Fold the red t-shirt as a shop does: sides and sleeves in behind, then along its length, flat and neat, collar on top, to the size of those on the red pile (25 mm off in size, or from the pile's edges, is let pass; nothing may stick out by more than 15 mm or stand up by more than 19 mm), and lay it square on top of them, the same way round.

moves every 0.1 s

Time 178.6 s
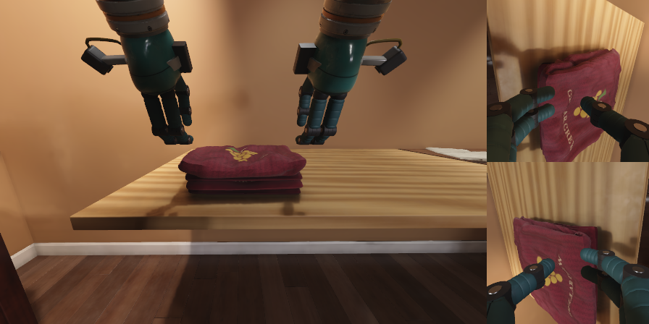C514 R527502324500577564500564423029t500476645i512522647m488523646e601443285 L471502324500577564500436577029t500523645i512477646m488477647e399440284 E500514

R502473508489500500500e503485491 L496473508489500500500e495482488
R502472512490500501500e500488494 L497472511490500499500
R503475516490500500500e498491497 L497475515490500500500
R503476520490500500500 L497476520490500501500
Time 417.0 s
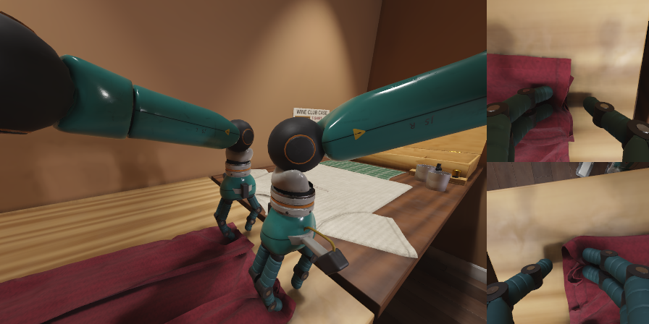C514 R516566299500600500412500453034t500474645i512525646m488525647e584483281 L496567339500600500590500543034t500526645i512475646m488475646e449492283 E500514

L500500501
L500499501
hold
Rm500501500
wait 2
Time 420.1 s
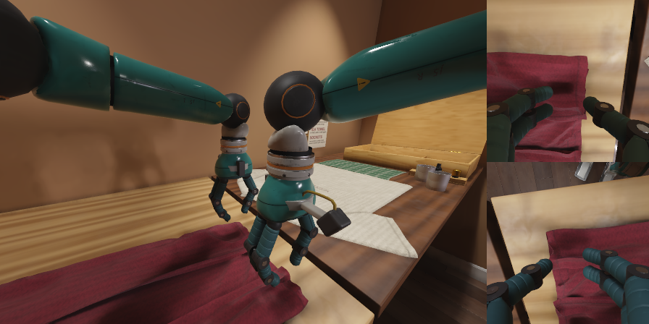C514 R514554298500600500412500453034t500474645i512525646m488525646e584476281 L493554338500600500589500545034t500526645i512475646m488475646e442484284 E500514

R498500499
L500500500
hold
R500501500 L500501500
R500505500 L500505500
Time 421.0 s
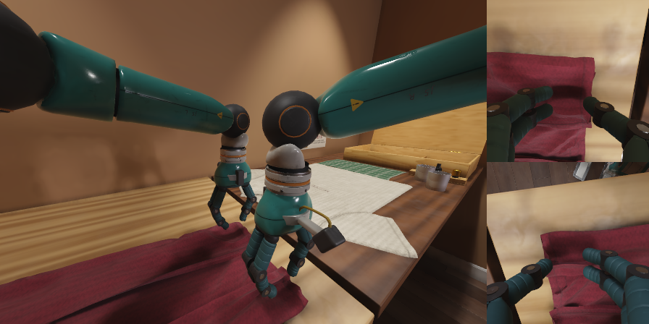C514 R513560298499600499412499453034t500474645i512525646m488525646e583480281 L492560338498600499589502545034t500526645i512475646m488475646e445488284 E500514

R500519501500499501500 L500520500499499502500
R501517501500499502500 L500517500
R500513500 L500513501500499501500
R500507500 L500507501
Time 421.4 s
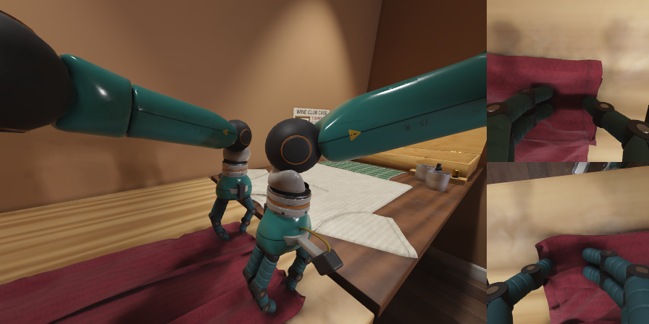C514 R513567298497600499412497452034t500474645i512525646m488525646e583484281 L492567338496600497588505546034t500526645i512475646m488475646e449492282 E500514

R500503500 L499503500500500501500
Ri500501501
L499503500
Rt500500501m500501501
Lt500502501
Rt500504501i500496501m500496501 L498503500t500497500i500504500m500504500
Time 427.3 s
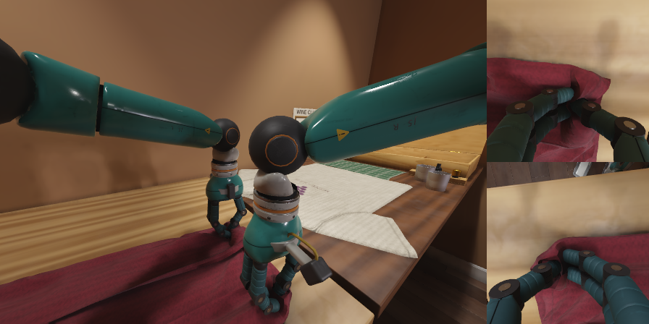C514 R509566295500600500412500452000t500486645i512502646m488504646e580484282 L488566336500600500589500546000t500511644i512499646m488499646e439491283 E500514

R503501501t500520490i500490494m500488493 L503501501t500483491i500510493m500513492
R504500501t500502497i500509499m500506499 L503500501t500501498i500491499m500493498
R503500502t500487500i500520501m500520501 L503500502t500517501i500476501m500478500
R503500502t500482501i500527502m500523501 L503500502t500521502m500479500
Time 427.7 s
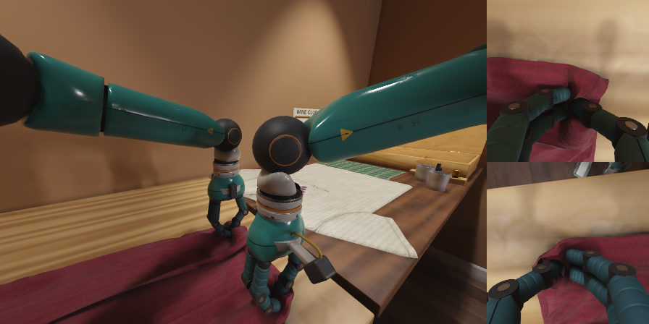C514 R511566296500600500412500452007t500485644i512508645m488509646e581484282 L489566337500600500589500547004t500513643i512492645m488493645e441491283 E500514

R503500501t500481501i500524501m500526500 L503500501t500521502i500477501m500474501
R502500501t500491501i500514501m500514500 L502500501t500509501i500488500m500485500
R502501501i500505500m500506500 L503500502m500492500
R503501502 L503500502
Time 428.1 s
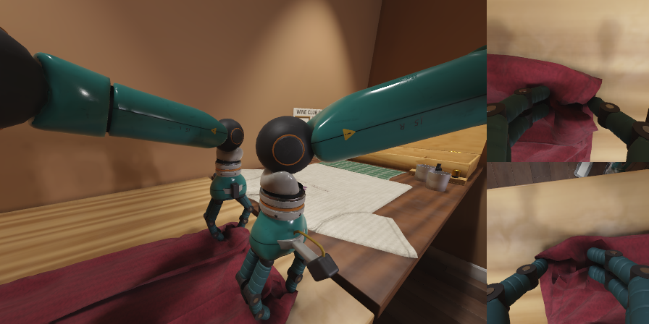C514 R512566297500600500412500452045t500468646i512530647m488531646e581484281 L490566338500600500589500546044t500532645i512471646m488470646e443491283 E500514

R503500502m500499500 L503500501
R503500502 L502501501
R503500501m500499500 L503501501
R503500501 L503500501
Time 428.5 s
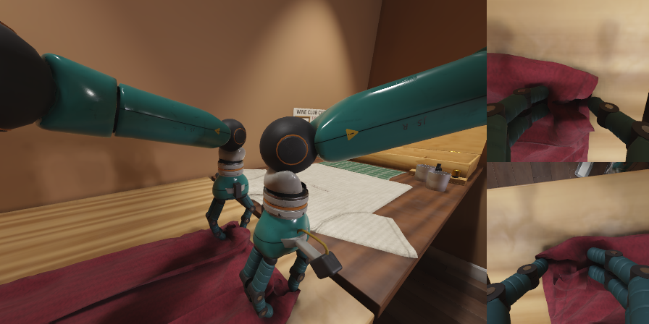C514 R513566297500600500412500452045t500469646i512530647m488531646e583484281 L491567338500600500589500546044t500532645i512470646m488470646e445491283 E500514

R503500502e501496501 L503500502
R503500502 L503500502
hold
R501500501 L501499501
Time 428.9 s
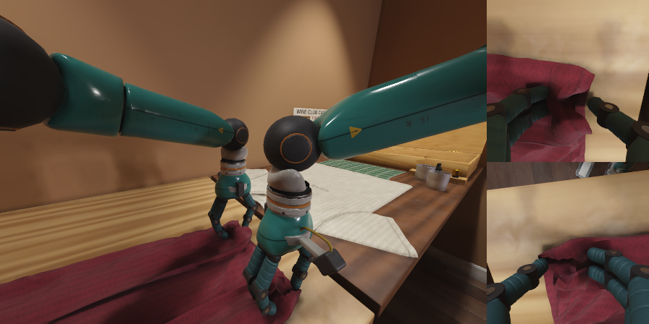C514 R514566298500600500412500452045t500469646i512530647m488530646e583483281 L493566339500600500589500546044t500532645i512470646m488470646e446491283 E500514

hold
hold
hold
R501500500499500501500t500506500i500495500m500495500 L499500499499500501500t500495500i500504500m500504500
R501500501499500502500 L498500499499500502500
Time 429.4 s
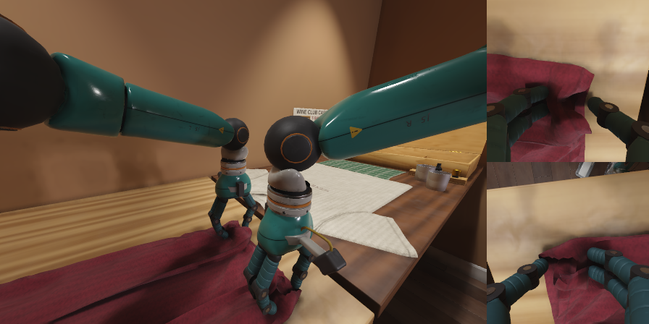C514 R514566298499600499412499452043t500469646i512530647m488530646e584483281 L492566339499600499589501546043t500531645i512471646m488470646e447491283 E500514

R501500501499500503500i500495500 L498500499499500503500i500504500
R501500501499500503500t500503500i500496500m500495500 L498500499499500503500t500496500i500504500m500504500
R501500501498500503500t500510497i500493498m500493498 L498500498498500503500i500501500m500501500
R501500502t500518493i500486496m500486496 L497500498t500490498i500507499m500507499
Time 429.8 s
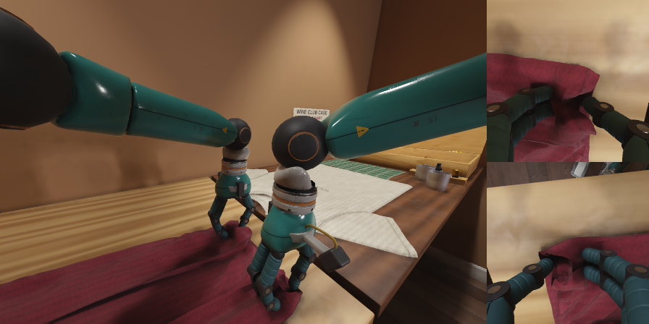C514 R515566298495600497413494452031t500476645i512524646m488524646e586483280 L491566338495600497588506546033t500525645i512475646m488475646e449491283 E500514

R501500501499500501500t500518493i500487496m500487496 L498500499499500501500t500498500i500501500m500501500
R500501500500500501500t500508498i500493499m500493499 Lt500493498i500506499m500505499
R500504500500500501500t500499502i500499501 L501504500500500501500t500494498i500506499m500506499
R501506500499500501500t500496504i500502502m500501502 L501507500499500502500t500496499i500504500m500504500
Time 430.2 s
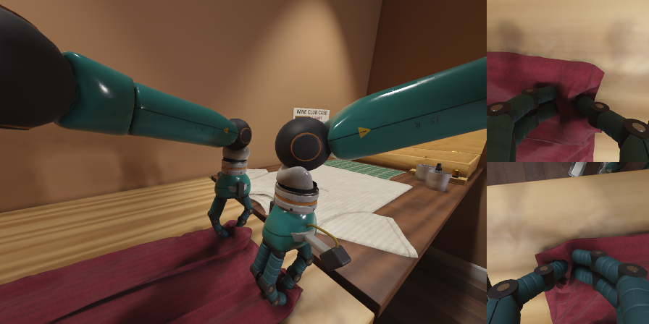C514 R515567299493600497413493452007t500490641i512513644m488515644e587484280 L491566338494600497588507546022t500518644i512480645m488479645e450491283 E500514

R501505500499500501500t500496503 L500506500t500499500m500502500
Rt500497502i500502501m500501501 L500502500m500500501
Lt500502502
Rt500496502m500501501 Li500499501m500499501
hold
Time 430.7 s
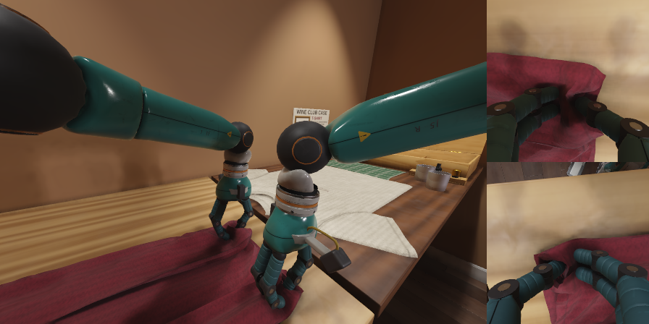C514 R515567299492600496413491452011t500488643i512515646m488516646e587485280 L491568338492600496588509546019t500517645i512482646m488481646e452492282 E500514

Rt500496502i500502501
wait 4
R500497500500500499500t500495502m500502501 L500496500501500499500
R501493500501500498500t500492502i500505501m500505501 L500492500t500505501i500497501m500497501
R501494501t500488502i500508501m500508501 L500493501501500499500t500508500i500494500m500494500
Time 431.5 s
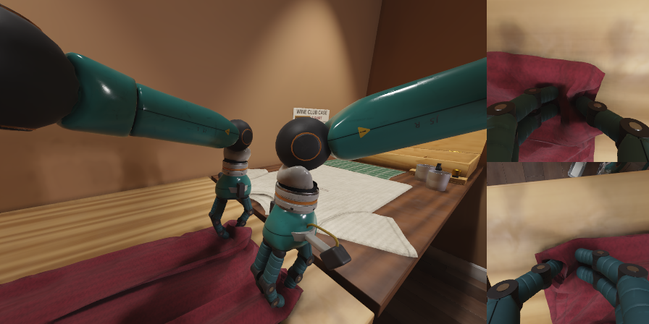C514 R515566299494600496413493452016t500484645i512517646m488518647e587484280 L491566338493600496588508546021t500519645i512481647m488480646e450491283 E500514

R502498501t500489500i500509500m500508500 L502497501t500508500i500493500m500494500
R503500501500500499500t500492500i500507500 L502500502500500499500t500506500
R503500502 L502500502
R502500502 L502500501500500499500
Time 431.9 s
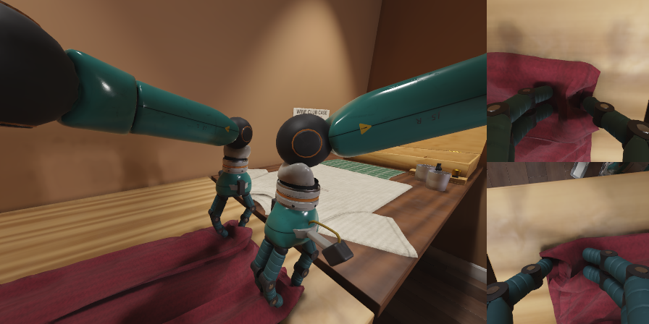C514 R516565299495600497413494452035t500473645i512525646m488526647e587483280 L492565339494600497588507546035t500526645i512474647m488475646e450490283 E500514

R502500501 L502500500501500499500
L501500500
hold
hold
R500503500 L500503500
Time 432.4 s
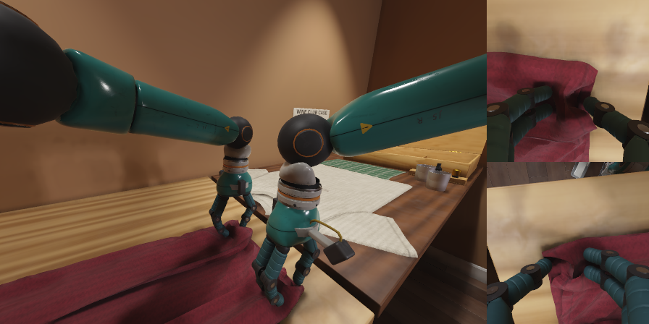C514 R517565300495600497413494452036t500473645i512526647m488526647e587483280 L492565339495600498588505546035t500527645i512474647m488475646e450490283 E500514

R499505500 L499506499499500501500
R498507499500500501500 L498508499
R499506499 L499506499
R500504499 L499504499
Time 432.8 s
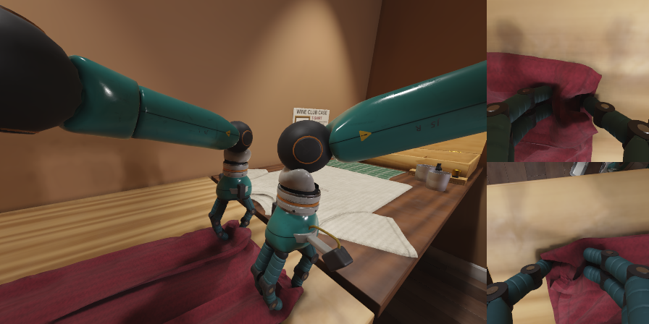C514 R516567300494600497413493452036t500473645i512526646m488525646e587484280 L492568338494600497588506546035t500527645i512474646m488475646e451492282 E500514

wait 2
Lm500499501
Rm500501501
Rt500505500i500496500m500496500 Lt500496500i500504500m500504500
R498502499 L498501499
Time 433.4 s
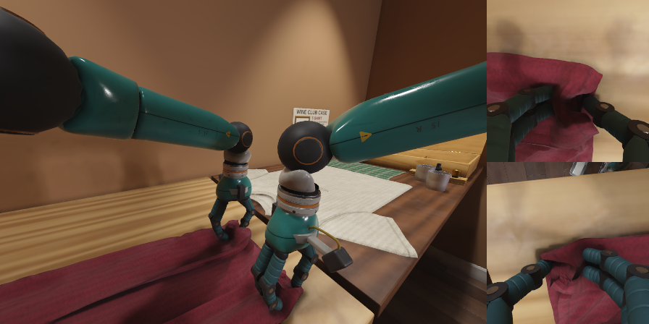C514 R516567299494600497413493452032t500475645i512524646m488524646e587485280 L491568338494600497588507546032t500525645i512476646m488476646e451492282 E500514

Ri500496500m500496500 Lt500496500m500504500
R498502499t500504500i500496500m500496500 L498502499500500500500t500496500i500504500m500504500
R498502499t500504501i500496501m500496501 L498501499t500496500m500504500
R498502499t500504501 L497501499t500496500i500503500
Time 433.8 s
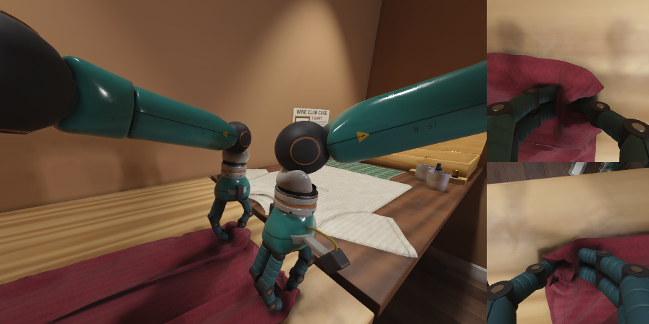C514 R515567299494600497413493452023t500479646i512519646m488519646e586485280 L490568338494600497588507546023t500521645i512480646m488481646e449492283 E500514

R498502498t500505500i500496501m500496501 L497502499t500496501i500503501m500504501
R498503498t500506499i500495500m500495500 L497502499t500495500i500503501m500504501
R498503499t500506499i500495500m500495500 L497501499t500495500i500503501m500504501
R498503499t500506500i500495500m500495500 L497502499t500494499i500504500m500505500
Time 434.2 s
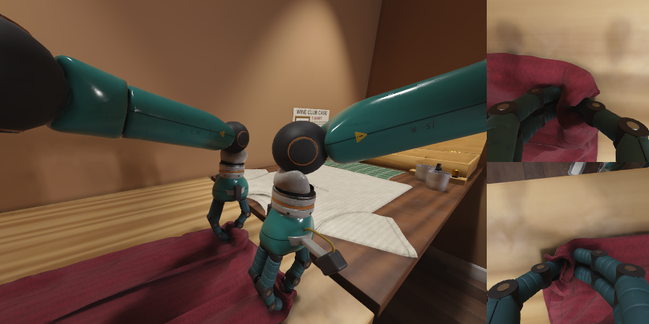C514 R514567298494600497413493452012t500485645i512514646m488514646e586485280 L489568337494600497588507546014t500516646i512485646m488485647e447492283 E500514

R498503499t500505500i500495500 L497502499t500494500i500504500m500505500
R498503499t500505500i500495500m500496500 L497502499t500495500i500504500m500505500
R498503499t500506499i500495500m500496500 L497502499t500495500i500504501m500505500
R498503499t500506499i500495500 L497502499t500494500i500504501m500505500
